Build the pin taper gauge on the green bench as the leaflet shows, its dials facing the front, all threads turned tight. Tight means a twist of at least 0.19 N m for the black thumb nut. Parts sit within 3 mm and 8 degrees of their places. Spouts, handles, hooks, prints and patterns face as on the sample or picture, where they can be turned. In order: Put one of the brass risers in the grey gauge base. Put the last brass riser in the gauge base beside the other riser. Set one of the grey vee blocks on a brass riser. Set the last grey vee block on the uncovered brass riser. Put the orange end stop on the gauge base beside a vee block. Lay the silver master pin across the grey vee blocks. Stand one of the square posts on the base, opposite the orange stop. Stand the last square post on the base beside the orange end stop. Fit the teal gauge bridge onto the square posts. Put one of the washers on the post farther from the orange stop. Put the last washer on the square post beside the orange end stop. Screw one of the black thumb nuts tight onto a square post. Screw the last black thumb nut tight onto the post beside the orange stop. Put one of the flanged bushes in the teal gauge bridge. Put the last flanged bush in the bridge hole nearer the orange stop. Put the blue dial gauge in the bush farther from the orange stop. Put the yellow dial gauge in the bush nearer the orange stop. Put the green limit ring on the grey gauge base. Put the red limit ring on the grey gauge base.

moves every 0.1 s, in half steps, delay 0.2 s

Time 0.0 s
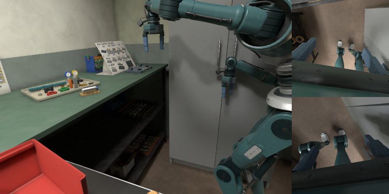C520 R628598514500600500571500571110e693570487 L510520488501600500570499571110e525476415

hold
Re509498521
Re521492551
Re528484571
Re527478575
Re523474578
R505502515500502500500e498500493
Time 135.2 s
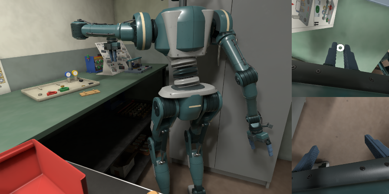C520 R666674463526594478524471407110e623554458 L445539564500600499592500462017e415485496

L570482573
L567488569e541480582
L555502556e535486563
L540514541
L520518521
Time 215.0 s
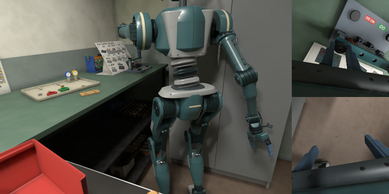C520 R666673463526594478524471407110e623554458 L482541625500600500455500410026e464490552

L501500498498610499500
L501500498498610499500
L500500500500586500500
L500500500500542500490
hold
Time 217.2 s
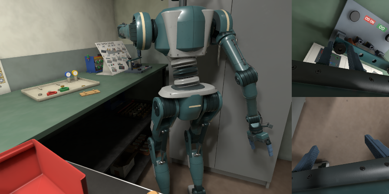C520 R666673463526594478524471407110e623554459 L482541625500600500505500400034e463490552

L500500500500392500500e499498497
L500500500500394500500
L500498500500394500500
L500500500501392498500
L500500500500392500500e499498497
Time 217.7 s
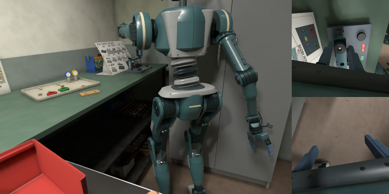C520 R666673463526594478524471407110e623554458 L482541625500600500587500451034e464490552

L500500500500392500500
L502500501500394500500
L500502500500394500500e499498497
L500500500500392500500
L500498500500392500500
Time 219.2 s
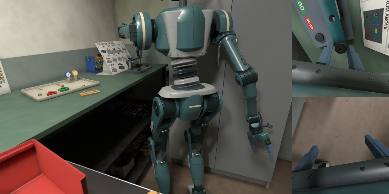C520 R666674463526594478524471407110e623554458 L482541625500600499434500575034e464490553

L500500500500502500484
hold
L500500500500500500500
hold
hold
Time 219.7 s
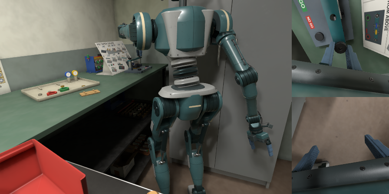C520 R666674463526594478524471407110e623554458 L482541625500600499434500575026e464490553

hold
L500500500500508500500
L500502500500524500500e497496497
L500502500500550500500
L500502500500580500500
L500502500500600500500
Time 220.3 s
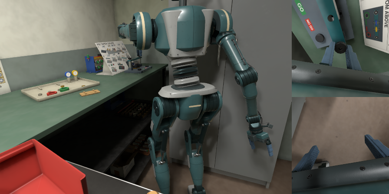C520 R666674463526594478524471407110e623554459 L482541625500600500457500590026e464490553

L500502500500608500500e498496499
L500502500500608500500
L499502502500608500500
L499502502501608498500
L501502503501610498500
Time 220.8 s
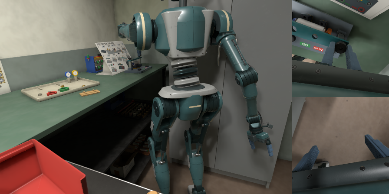C520 R666673463526594478524471407110e623554458 L482541625500600500553500585026e464490552

L502502501500610500500e497496497
L502502501500608500500
L502500501501608498500
L502500501501608498500
L504500501500608500500
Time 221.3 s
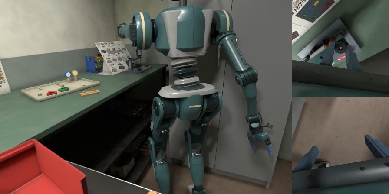C520 R666674463526594478524471407110e623554458 L481541625500600500600500509026e463490552

L504500501498608499500e506496500
L504500501499610497500
L502500501499610497500
L503500499499608497500
L504500500500608500500
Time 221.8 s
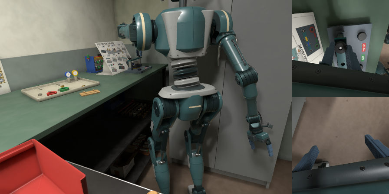C520 R666673463526594478524471407110e623554458 L481541625500600500560500420026e463490552

L504500500500596500500e500496500
L503500499498572499500
L503500499498554499500
L503500499498550499500
L503500499498550499500
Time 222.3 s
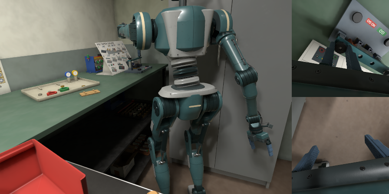C520 R666674463526594478524471407110e623554459 L481541625500600500486500401026e463490552

L503500499498548499500
L503500499498548499500
L503500499498550499500
L503500499498544499500
L503500499500530500500
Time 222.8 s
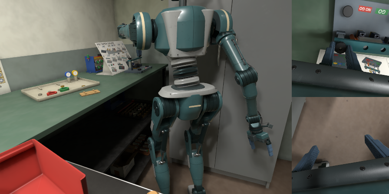C520 R666673463526594478524471407110e623554459 L482541625501600500441500419026e464491552

L503500499500522500500
L500500500500496500500
hold
L500500500500494500500
hold
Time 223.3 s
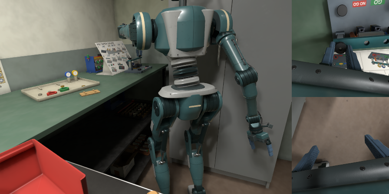C520 R666673463526594478524471407110e623554458 L482541625500600500436500423026e464491553

hold
L500500500500510500500
L500500500500524500500
L500500500500532500500
L500500500500532500500
L500500500500524500500
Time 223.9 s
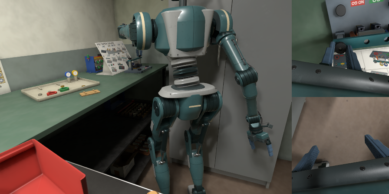C520 R666674463526594478524471407110e623554458 L482541625500600499425500434026e464491553

L500500500500514500500
hold
hold
L500500500500504500510
L500500500500504500509
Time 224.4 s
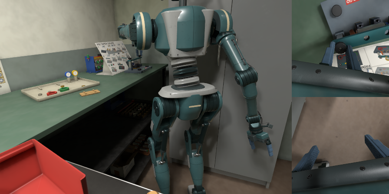C520 R666674463526594478524471407110e623554458 L482541625500600499420500440026e464491553

hold
hold
hold
hold
L500484500
L496470494500498500500
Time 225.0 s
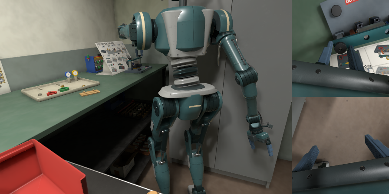C520 R666674463526594478524471407110e623554458 L482541625500600499419500441035e464491553

L478464474500492500500
L458470449500486500492
L441484430500480500500e402494449
L436498421500478500500e399500435
L434506416498478499500e407506429
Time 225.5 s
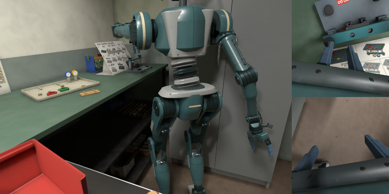C520 R666674463526594478524471407110e623554458 L472534613500600500427500432027e449488545

L434512416498476499500
L433514418498476499500
L433514418498476499500
L433514418498478499500
L435514419500478500500
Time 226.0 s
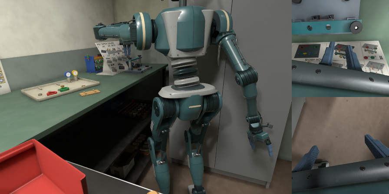C520 R666673463526594478524471407110e623554458 L456537593500600500442500419027e427491525

L435514419500476500500
L434514421498476499500e462502410
L434514421498478499500e469500409
L435514419498478499500e476502407
L435514419498478499500e483504407
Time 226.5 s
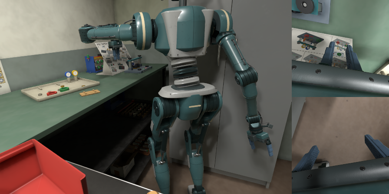C520 R666674463526594478524471407110e623554459 L436540568500600500462500407027e416493500

L434512421500478500500
L434512421500476500500
L435512419499476502500
L435512419497478501500
L434514421498478499500
